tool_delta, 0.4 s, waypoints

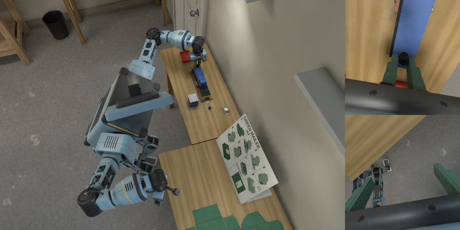R -113 1375 382, 0 100 0, -20 0 -98, 110. L 109 1523 1324, 1 100 0, -96 1 -27, 17. Base. Camera 1645, -4 86 51, 100 4 0

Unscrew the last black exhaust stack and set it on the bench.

R500500500500500500500 L511504500501500500499 B500500500
